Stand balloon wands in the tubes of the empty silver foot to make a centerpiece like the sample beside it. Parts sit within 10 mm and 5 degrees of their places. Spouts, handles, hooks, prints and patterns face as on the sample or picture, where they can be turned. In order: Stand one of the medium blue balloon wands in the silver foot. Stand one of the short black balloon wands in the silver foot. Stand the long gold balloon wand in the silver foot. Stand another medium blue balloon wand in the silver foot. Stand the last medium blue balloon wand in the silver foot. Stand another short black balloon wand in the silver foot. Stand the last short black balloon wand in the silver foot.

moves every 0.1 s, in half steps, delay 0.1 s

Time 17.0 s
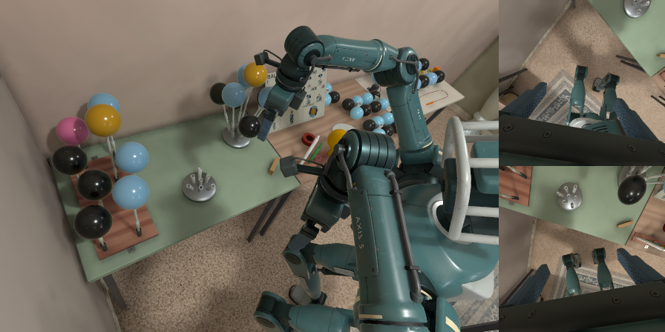C551 R542626380500600500546500589110e612584405 L554620312500600501545499589110e557583238

hold
B501501496
B503504486
B506507472
B508510458
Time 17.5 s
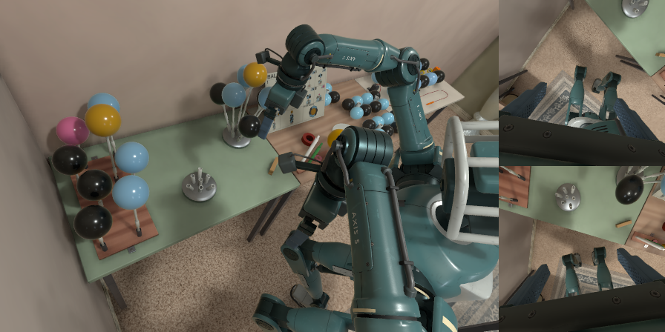C551 R543626383500600500549500587110e613584405 L553620313500600501548499588110e555583239

B511513447
B513515438
B514517432
B515517430
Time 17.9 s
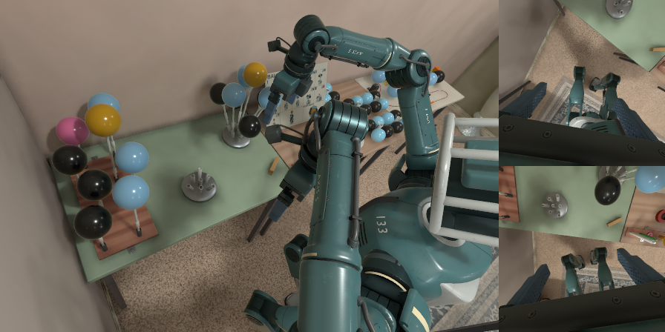C551 R549626396500600500563500578110e621584406 L547620326500600501562499578110e538583251

B515517429
B515516431
B513515436
B511514444
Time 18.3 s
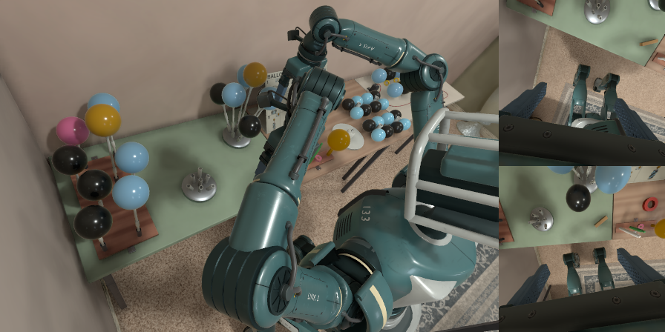C551 R561626412500600500580500560110e635584405 L542620345500600501579499561110e513583277

B509511455
B507508468
B504505480
hold
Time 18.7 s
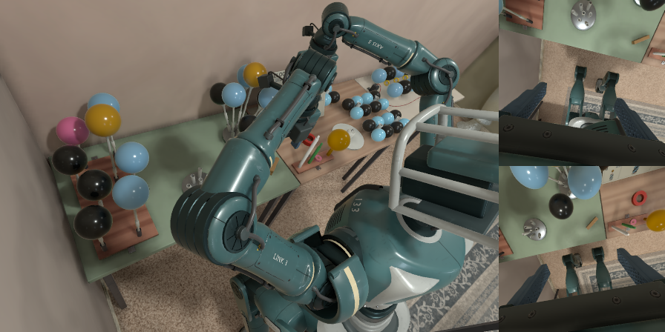C551 R567626418500600500586500552110e639584403 L542620353500600501585500553110e506583288

hold
hold
hold
hold
R500494500e500494500 L500494500e500494500
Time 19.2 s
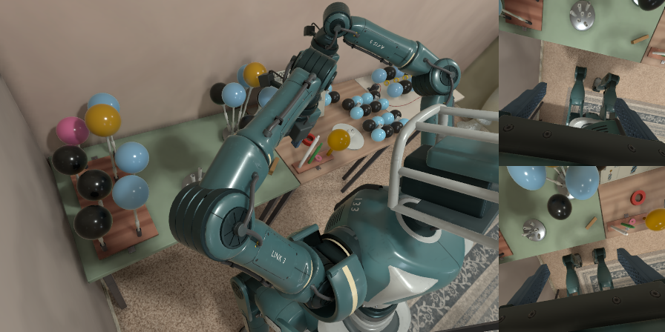C551 R568626418500600500586500551110e640584403 L542620354500600501585499552110e506583289

R500478500e500478500 L500478500e500478500
R500462500e500464500 L500462500e500464500
R500454500e498458499 L500454500e502458501
R500456500e498460499 L500456500e502458501
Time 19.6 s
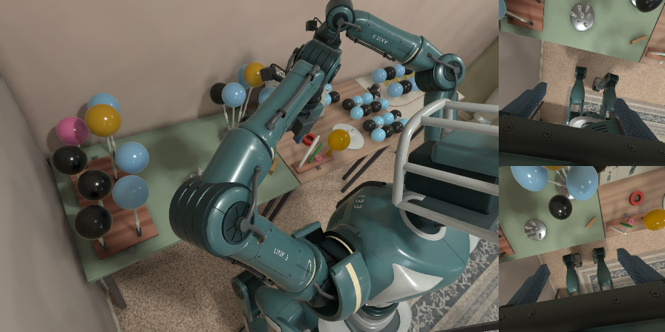C551 R568621419500600500586500551110e640580403 L542615354500600501585499552110e506578289

R500464500e502460501 L500464500e500460500
R500478500e503470502 L500478500e497472500
hold
hold
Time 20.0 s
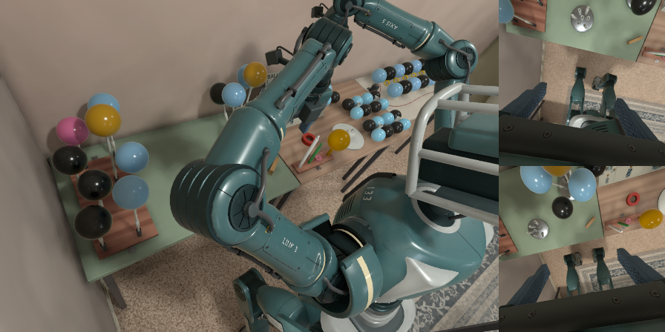C551 R568613418500600500586500551110e640571403 L542607354500600501585499552110e505570289

L500500500
hold
hold
hold
L498502503
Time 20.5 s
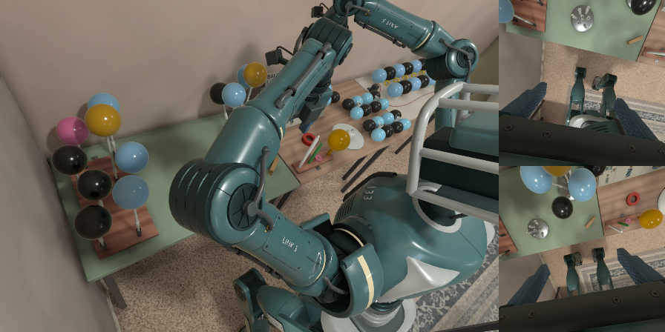C551 R568613419500600500586500551110e640571403 L542607354500600501585499552110e505570289

L493508507500502503500
L489514512499502504500e490510515
L486518517501502506500e485518521
L481522523503504507500e483522525
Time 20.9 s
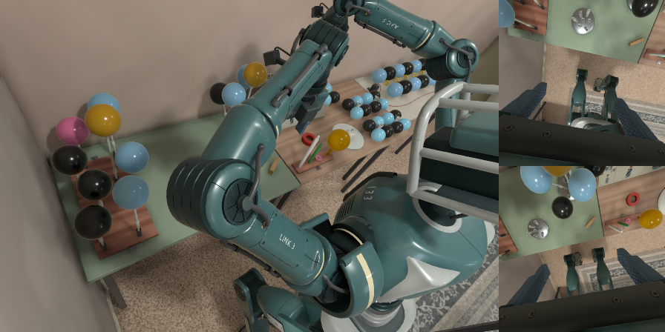C551 R568613419500600500586500551110e640571403 L540610356497600501586502551110e504572292

L477526526501504508500e482524529
L475530529501504508500e480530532
L473536535503504510500e476538534
L471540538506504509500e475544536
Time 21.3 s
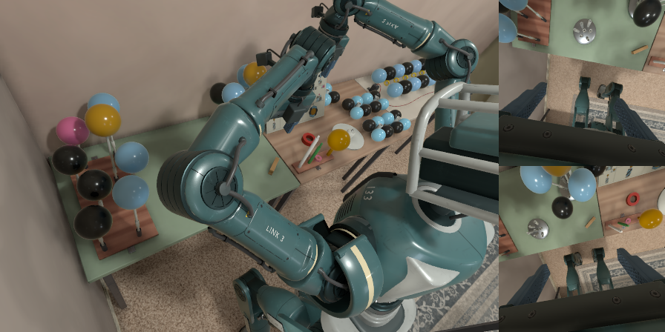C551 R568613419500600500586500551110e640571403 L535616362492600502587506548110e500577297

L468542539506504509500e473550535
L467544540508504510500e475556536
L468548541509502509500e476562534
L467552540509500509500e478566531
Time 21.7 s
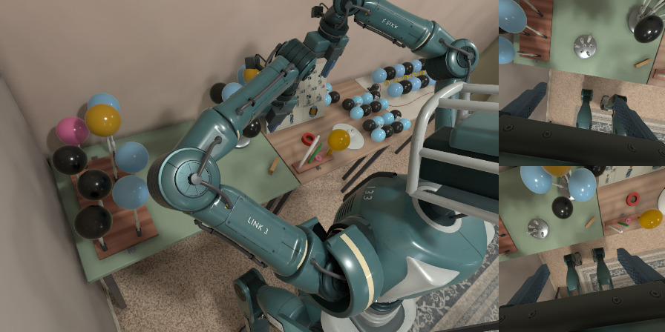C551 R568613418500600500586500551110e640571403 L528625371485599507588510546110e495588306

L465552539510498510500e479570527
L464552538511496508500e482572522
L463554535511494508500e485578518
L462554530510492507500e488578514
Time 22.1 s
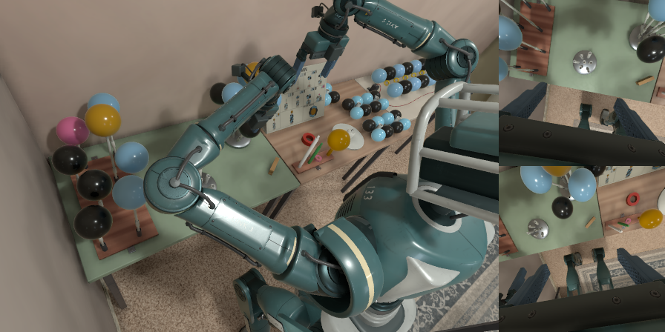C551 R568613419500600500586500551110e640571403 L519639381478596515586512550110e489608313

L463554525510490507500e489576505
L462554520510488507500e493572500
Re498500499 L462550512510486507500e495570497
L463548508508486506500e499568494
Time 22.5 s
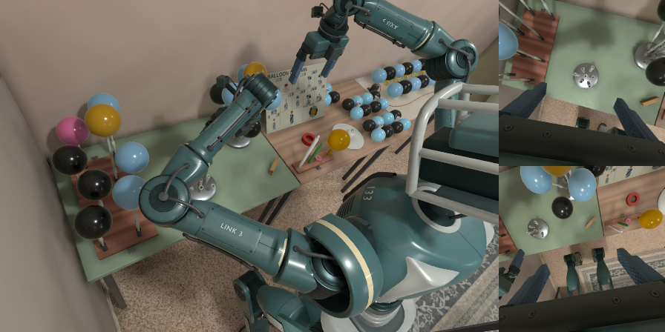C551 R568613419500600500586500551110e640572403 L511650385473594519581512557110e488620314

L463546504508486506500e501560491
L464544499505486506500e502556487
L469538495504486505500e504548488
L473534493504488505500e505544489
